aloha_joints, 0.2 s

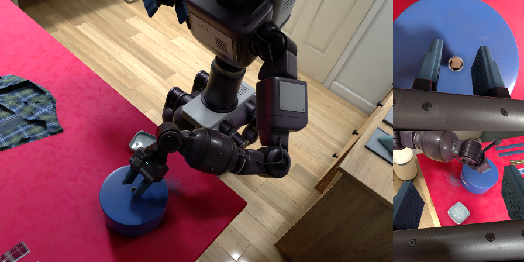R joints 109 63 -39 141 70 -59 -148, 480 16 463, 42 83 -36, 88 -29 36, 94. L joints 61 48 -27 105 -151 79 44, 781 220 132, 70 -2 -71, -3 -100 -1, 37. Torso joints 139. Camera 1058 558 929, -54 -34 -77, -67 73 14
[1.072, 0.843, -0.469, 1.833, -2.639, 1.371, 0.773, 0.40, 1.902, 1.100, -0.681, 2.468, 1.229, -1.028, -2.582, 1.00, 0.139]

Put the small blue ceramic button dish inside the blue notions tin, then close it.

[1.062, 0.831, -0.481, 1.810, -2.656, 1.345, 0.771, 0.36, 1.902, 1.100, -0.681, 2.468, 1.230, -1.028, -2.582, 1.00, 0.139]
